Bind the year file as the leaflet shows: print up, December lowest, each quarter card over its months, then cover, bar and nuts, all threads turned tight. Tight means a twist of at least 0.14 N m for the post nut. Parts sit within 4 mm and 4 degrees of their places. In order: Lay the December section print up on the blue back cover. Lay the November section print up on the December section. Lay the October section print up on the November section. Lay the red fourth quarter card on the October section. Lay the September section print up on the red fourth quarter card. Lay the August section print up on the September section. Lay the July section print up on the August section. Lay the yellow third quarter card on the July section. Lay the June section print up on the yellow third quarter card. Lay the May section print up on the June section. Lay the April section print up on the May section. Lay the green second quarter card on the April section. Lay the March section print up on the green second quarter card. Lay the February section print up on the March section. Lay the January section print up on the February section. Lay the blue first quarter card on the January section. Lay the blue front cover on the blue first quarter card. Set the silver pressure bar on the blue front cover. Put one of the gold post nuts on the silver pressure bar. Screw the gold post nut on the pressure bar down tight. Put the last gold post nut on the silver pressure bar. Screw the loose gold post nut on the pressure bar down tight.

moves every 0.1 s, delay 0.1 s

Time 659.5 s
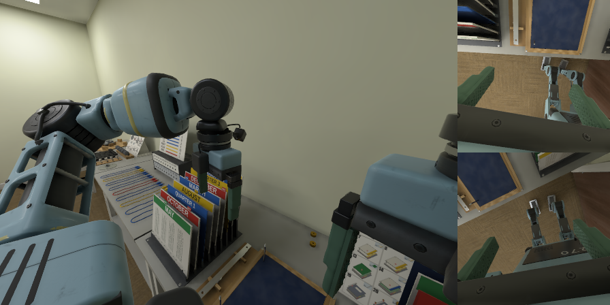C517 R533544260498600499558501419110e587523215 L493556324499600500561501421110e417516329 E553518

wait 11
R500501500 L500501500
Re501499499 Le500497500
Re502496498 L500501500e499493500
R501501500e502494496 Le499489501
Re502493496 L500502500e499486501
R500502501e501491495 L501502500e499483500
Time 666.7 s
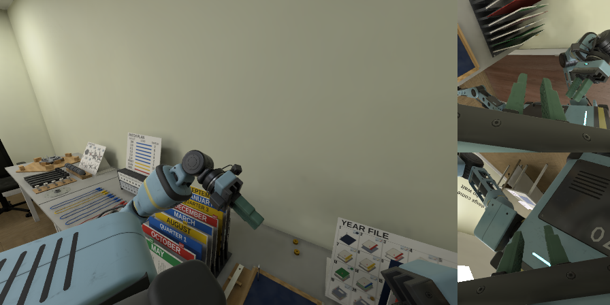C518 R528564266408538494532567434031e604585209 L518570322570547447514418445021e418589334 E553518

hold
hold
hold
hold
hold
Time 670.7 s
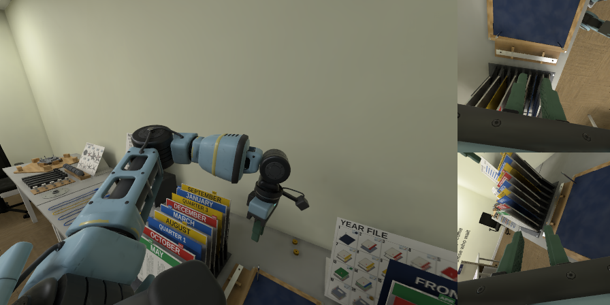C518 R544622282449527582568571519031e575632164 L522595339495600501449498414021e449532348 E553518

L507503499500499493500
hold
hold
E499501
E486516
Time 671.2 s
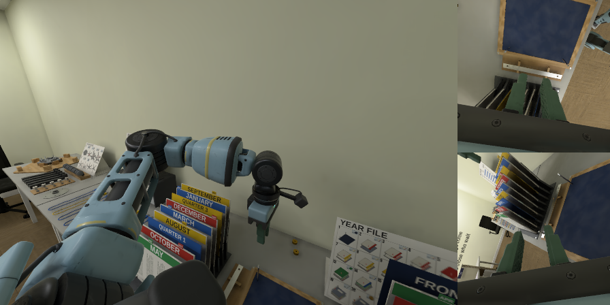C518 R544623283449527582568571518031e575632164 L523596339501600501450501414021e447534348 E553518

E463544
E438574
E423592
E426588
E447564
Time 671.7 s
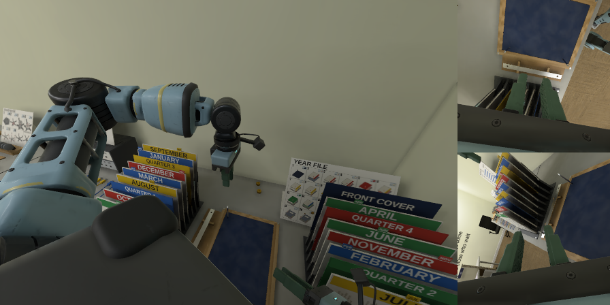C538 R524613294428527564560571537031e588622190 L488586342501600501477501403021e413524329 E536538

hold
hold
hold
hold
hold
hold
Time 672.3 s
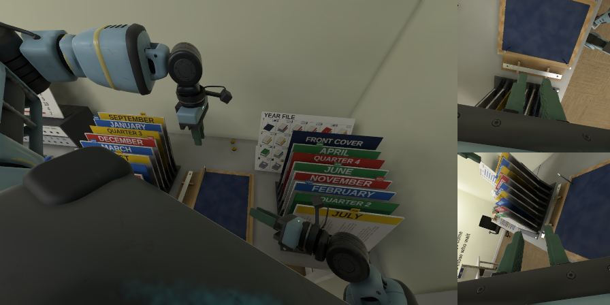C545 R517610298422527556556571543031e591619200 L477582342501600501486501401021e403521321 E530545

L499506499501500502500
L499515499502501504500
L499529499502501507500
L498541498502501509500
L498549497502500511500e524515516
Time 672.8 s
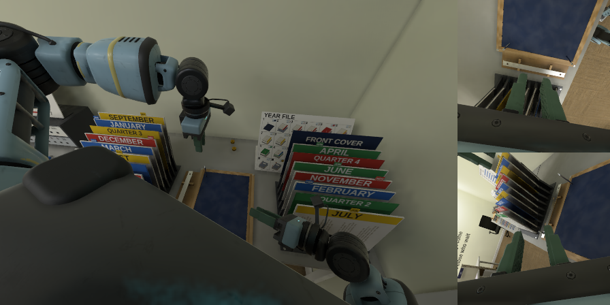C545 R517610298422527556556571543031e591619200 L476594341491600504485503401021e408523325 E530545

L499553496502500512500e529519518
L500551496501499512500e529525517
R500500500 L500544497500499510500
L500532497499499507500
L500520498499499504500
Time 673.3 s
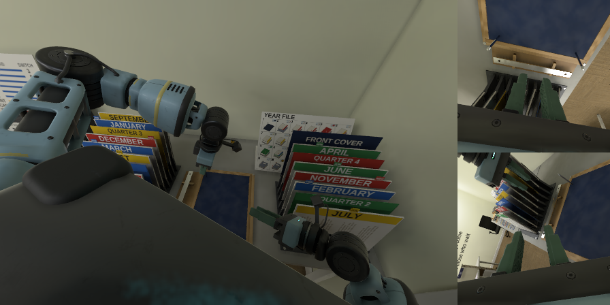C545 R517610298422527556556571543031e591619200 L475619339471596504486500401021e422534333 E530545

L500508499
hold
L500500500500500500500
hold
hold
hold
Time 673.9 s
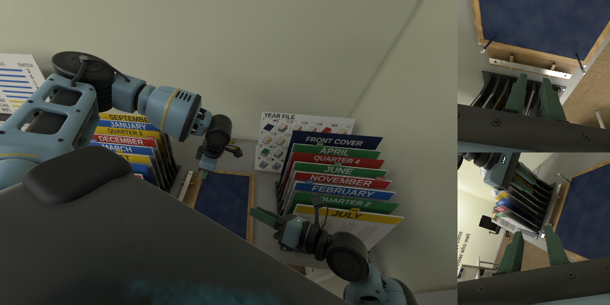C545 R517610298422527556556571543031e591619200 L475621339469595504486500401021e424535333 E530545

L495495504499500499500
L488489508498500498500
L478481516497499495500
L469473522496499493500
L463467526495499492500
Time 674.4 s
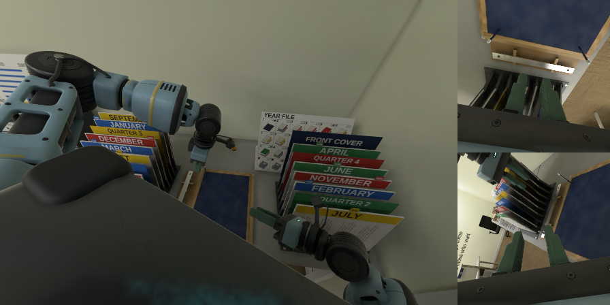C545 R517610298422527556556571543031e591619200 L466613346476597499487496401021e410534328 E530545

L460466528494499492500
L459465529493498492500e463499477
L459465529493498493500
L457466528494499493500
L455470525495499494500
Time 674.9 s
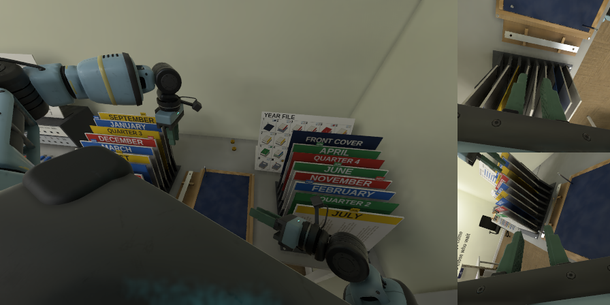C545 R517610298422527556556571543031e591619200 L444594360493599487488486402021e391534317 E530545

L449479521496499496500
L443488516498499497500
L439496512
L438501509
L445506507
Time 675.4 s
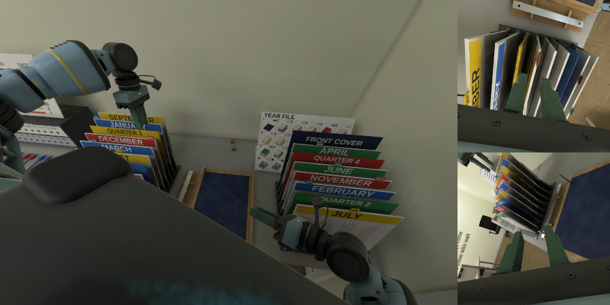C545 R517610298422527556556571543031e591619200 L413589368499599483489483402021e381540308 E530545

L455510505
L474513502
L490514500
L497510499
hold
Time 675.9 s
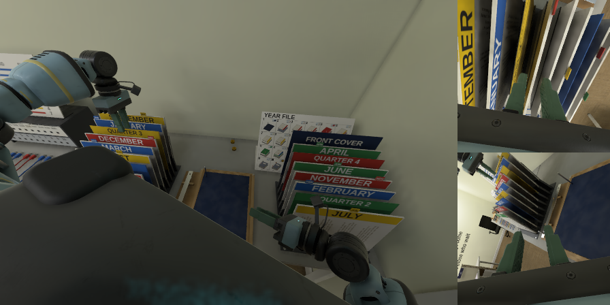C545 R517610298422527556556571543031e591619200 L399595368498599483489483402021e378543305 E530545

hold
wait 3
L502500501
hold
hold
hold
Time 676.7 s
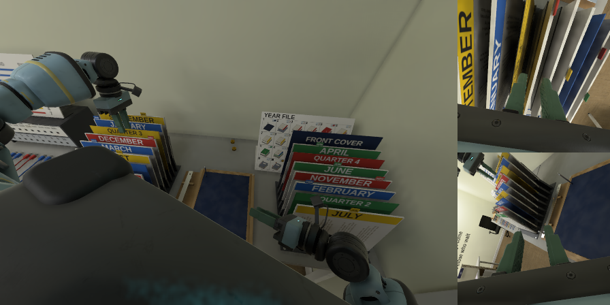C545 R517610298422527556556571543031e591619200 L400595368498599483489483402021e378543305 E530545

L500508497
L499516495
L499525494
L499529495
L499527495
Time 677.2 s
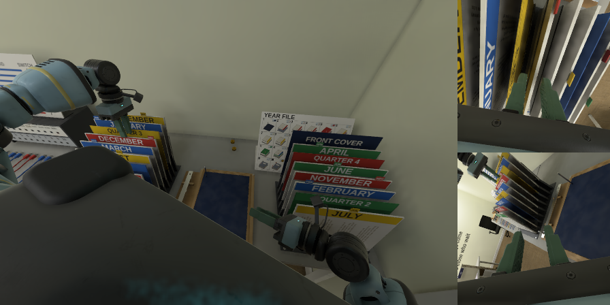C545 R517610298422527556556571543031e591619200 L400603366498599483489483402021e377545303 E530545

L500520496500500500479
L500511498
hold
hold
L500500502
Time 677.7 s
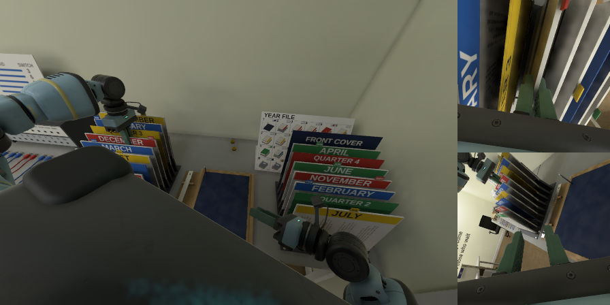C545 R517610298422527556556571543031e591619200 L399609365498598482489482402005e377545303 E530545

L501494502
L503487503
L515480503
L530479501501500500500
L546481498e509489512
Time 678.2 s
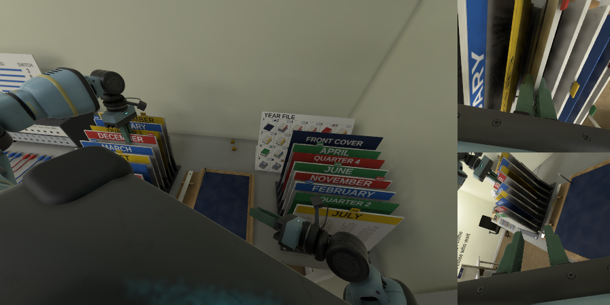C545 R517610298422527556556571543031e592619200 L404604365498598482488482402005e379544305 E530545

L557485496
L562488494
L563491493
L563494493e525486522
L562497493e530483523
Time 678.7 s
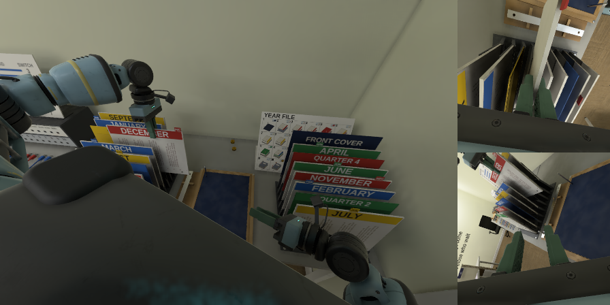C545 R517610298422527556556571543031e591619200 L435597363498598482489482402005e389537316 E530545

R500498501500500497500 L563498492
R500495503502500494500 L563498491
R500494505503499491500 L562501491500501499500
R500492507504498488500 L560499490500502500500e542490520
R501490508504497487500 L552498485501507502500e540488516
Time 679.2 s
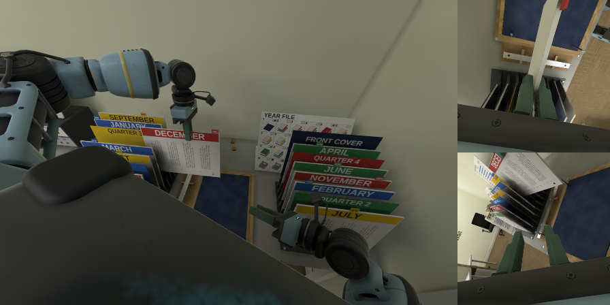C545 R517608300425533557562563546031e592617206 L469597359498598483488482402005e410531328 E530545

R501491507504497487500 L541496480503513505500e537489512
R501490506505497487500 L529495475504519508500e532489508
R500489507505498487500 L521494472504522509500e529487505
R501489508504497487500 L518494472504523509500e527486503
R502486510505495487500 L517493473504523509500
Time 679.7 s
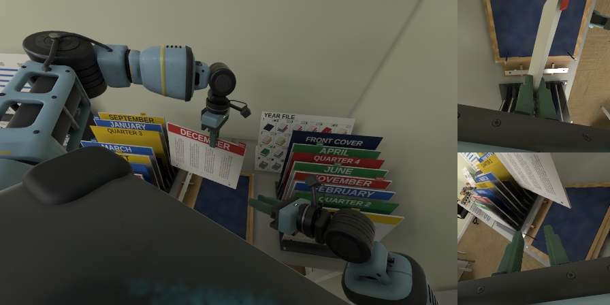C545 R517603304432546557573542553031e595612217 L487595347481598492461485409005e427524332 E530545

R504480515507491488500 L516494475504521509500
R504475520507488489500 L514495478503518508500
R501476522507488491500 L510496485502513506500
R496483522506489494500 L506497491501507503500
R488498519503493497500 L502498496501503501500
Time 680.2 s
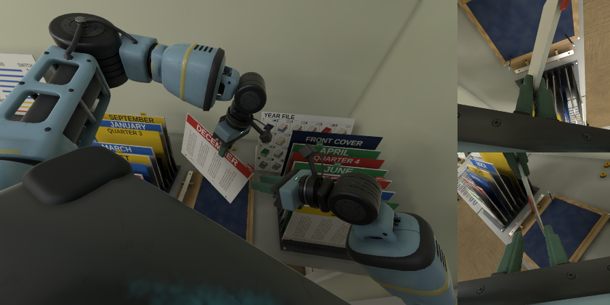C545 R518592313432553551568520570031e598600234 L495592336468594506436483426005e439520332 E530545

R481510517
R479516516 L500500500500500501500
R479516515
R483514512
R487511509500500500470
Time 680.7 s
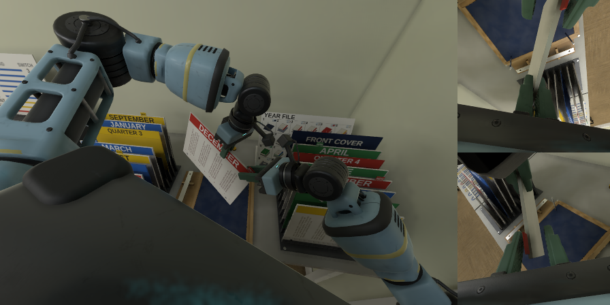C545 R508597322431553548565518574031e589601240 L495592336467594507434482427005e440520332 E530545

R493506505
hold
hold
hold
hold
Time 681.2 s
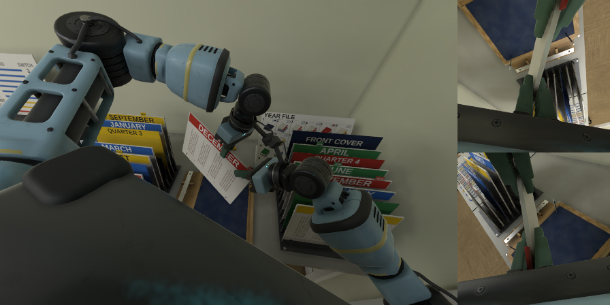C545 R506600324431554549565517574005e588601241 L495592336467594507435483426005e440520332 E530545

L500500499500502500516
hold
hold
hold
R500499499 L500499499
R500504498 L502492499
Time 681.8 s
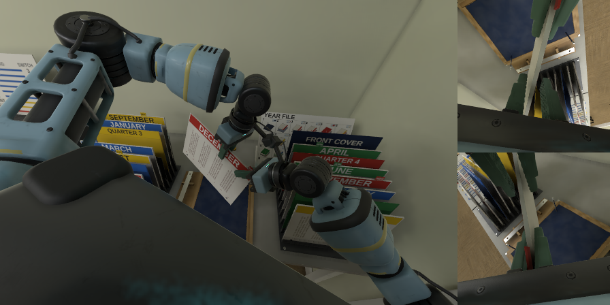C545 R506600324431554548565518574005e588601241 L495592336467594507434483427021e440520332 E530545

R499509498 L505485499
R499512497 L508477498e505487496
R499514497500501502500 L508473498500499500500e505483494
R499513496498503506500 L500482500501495500500e498490496
R498511495495505511500 L490494504503491499500
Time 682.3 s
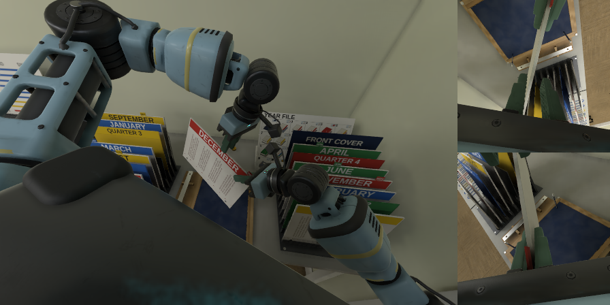C545 R505606323431554548566520573005e587605237 L498581335467594507435483426021e441514330 E530545

R497513493492507516500 L480508507503489499500
R496513492490509520500 L476513508503488499500
R496513491489509522500 L476516507504487499500
R496513491488509523500 L476516507504487498500
R497513491488510523500 L476516507503487498500
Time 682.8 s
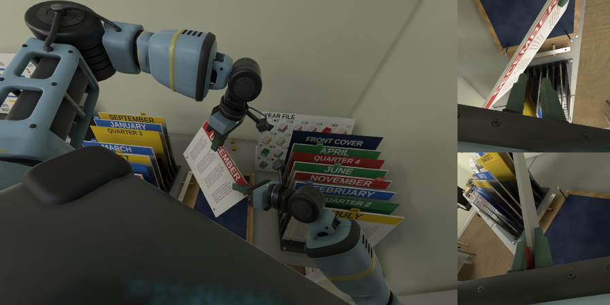C545 R504613319423538551563554556005e581616224 L487587339468594506453489412021e429518330 E530545

R496513491488510523500 L476516508503487499500e479507498
R497513491488510523500 L477517507504488499500e481506497
R498514492488510523500 L479519506504488499500
R498513492489510523500 L485523504503489499500
R497515491489509523500 L489529502502491499500
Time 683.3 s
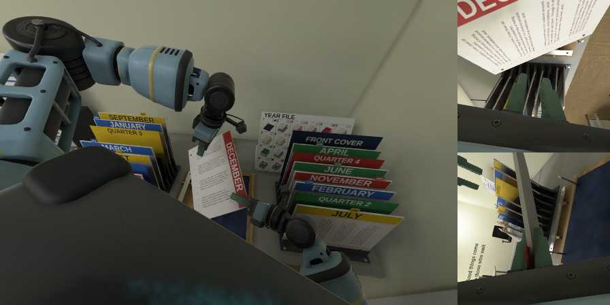C545 R503621314422517560541587528005e571625208 L475597342469595505475496403021e420523330 E530545

R497515492489509522500 L495530499502493499500
R498518492488510522500 L499531497501495499500
R496527492490508519500 L502532496501496499500e506520506
R495534493493506515500 L503531496501497499500e507521506
R495530495496504509500 L503525497501498500500e506516504
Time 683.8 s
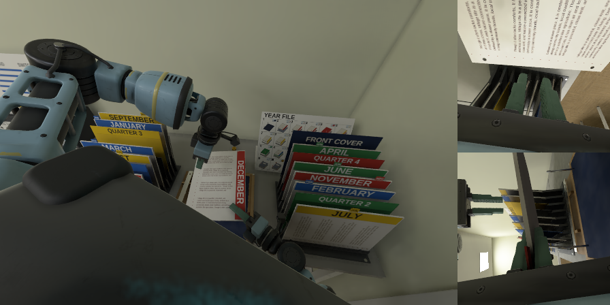C545 R501633310429502571506600504005e558629195 L473614341469595504486499401021e420533332 E530545

R496520497498502505500 L503518498501498499500e505510502
R498510498 L502510499
L500505499
L500500500500500500500
hold
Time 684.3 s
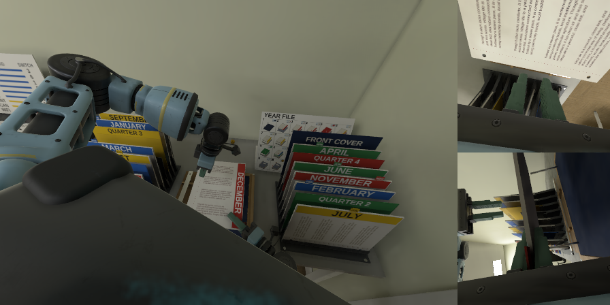C545 R500641309431500573500600500005e554629194 L474621341470595504488500401021e422536333 E530545

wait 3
R500498500 L500499499
hold
hold
L499500500
hold
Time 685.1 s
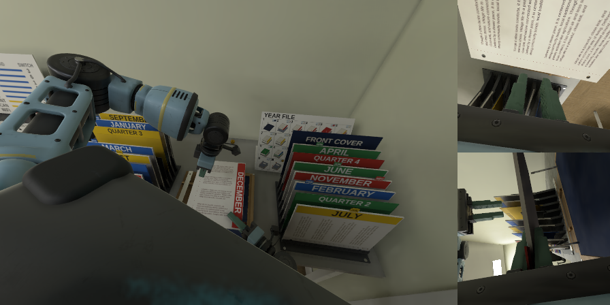C545 R500641309431500573500600500005e554629194 L474621340469595504488500401021e422536333 E530545

hold
R503498501501501501500
R506498501501502501500
hold
R501499500
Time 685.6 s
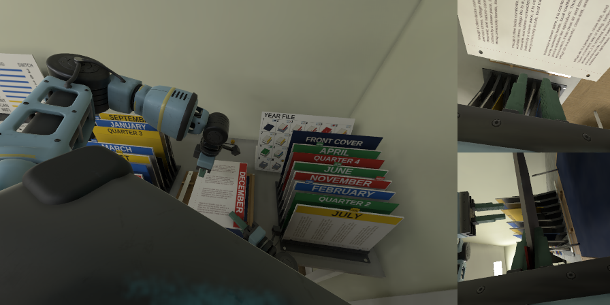C545 R501641309433500574500600500005e554629194 L473621341469595504488500401021e422536333 E530545

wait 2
R500500500
R500503500
R500505500
R500506499
R500508499
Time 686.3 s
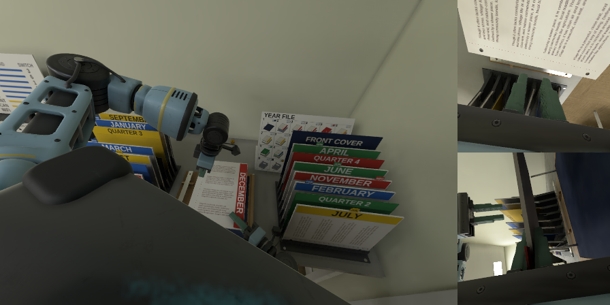C545 R501642309433500574500600500005e553629194 L473621341469595504488500401021e422536333 E530545

R500509500501500499500 L501500500
R500510500501500497500 L507498499499500499500
R500512500500500495500 L514495498499500497500
R499512500500500493500 L526490497498499495500
R499511500500500491500 L538486496496499493500
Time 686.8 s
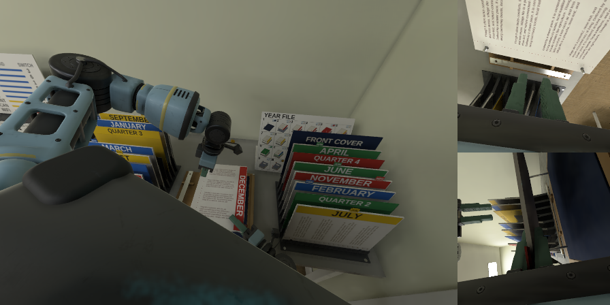C545 R501649309433505574506600499005e553629195 L478619340472596503488499401021e425535333 E530545

R499510500500500491500 L545484496495499491500
R499508500500500491500 L547483496495499491500e524494504
R499505500500500494500 L548482495496500490500e526493503
R499502500501500497500 L549482495496500490500e525496502
L549481495495499490500e525498501
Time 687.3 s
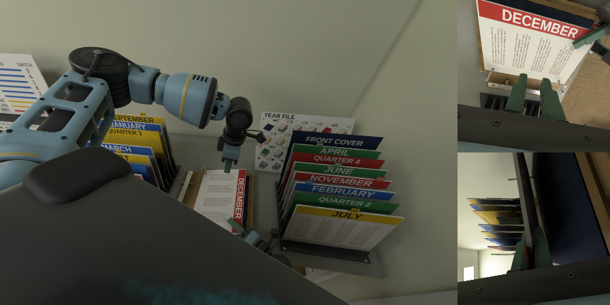C545 R500653309434516574521598497005e556628195 L503609338489599495489493401021e438532335 E530545

R500500500501500499500 L549483495495499490500e526500501
L549482496495499490500e526501500
L549481496495499490500e527501499
L549481496496499490500e528501498
L549484495496499491500e529502497
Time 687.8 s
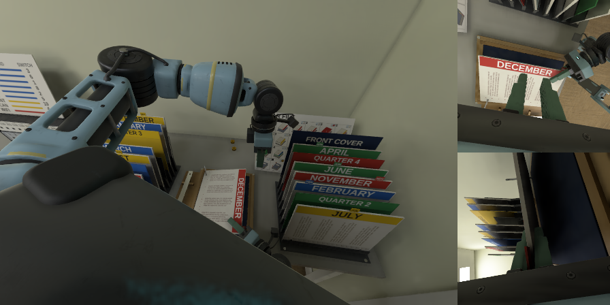C545 R501654309435517574523597498005e556629195 L530599336507599486489486402021e453533335 E530545

L549486494496499492500e533503495
L550490494497499494500e538504492
L550496494499500496500e543505489
R500499499501500501500 L549501493499500498500e545507486
L542507493e541509485
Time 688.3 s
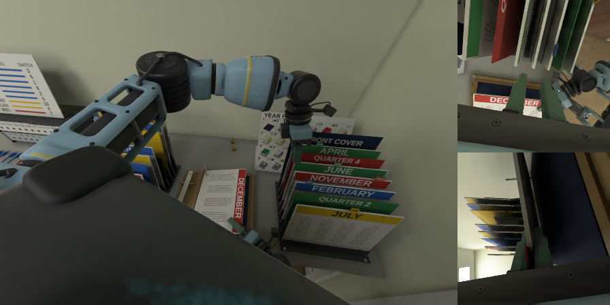C545 R501654309435517574522597498005e556629195 L557594333518596481488482402021e475535330 E530545

R500498500 L532512493e532510486
L518513495e518509491
L507512497e507507496
L501508499
hold
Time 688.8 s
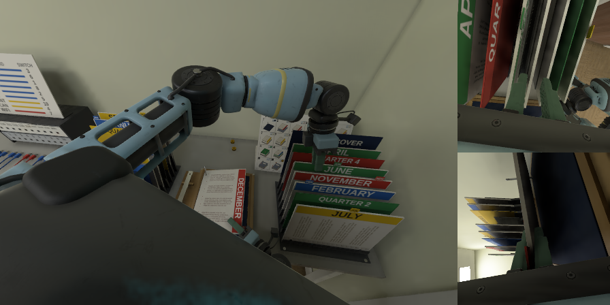C545 R501654309434517574522597498005e556628195 L569600331518596480488482402021e485540325 E530545

hold
hold
R500498500501500500540 L502507499
R500498500501500500540 L503516497
R500499500501500501540 L505525495
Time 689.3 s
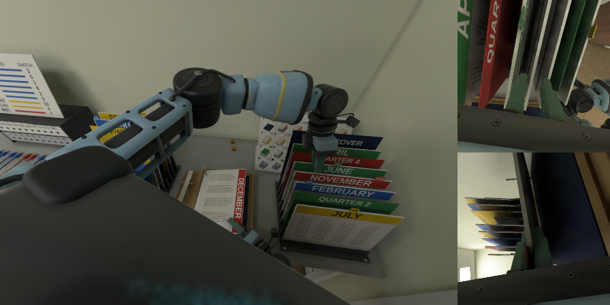C545 R501653309435517574522597498015e556629195 L569602331518596481488483402021e485542325 E530545

R500500499500500501538 L506528495
L505525495
L504520496500500499479
R500500500 L502511498
hold
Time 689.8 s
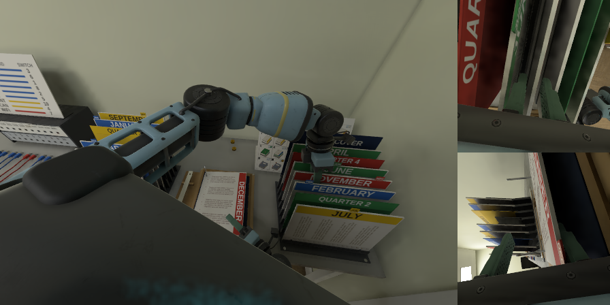C545 R500653309435516574521598498060e556629195 L572615328519596481488483402011e488549324 E530545

hold
R500500499 L500498500
R501500493 L500492501e501492500
R503500486 L498484503
R505500478 L487477505
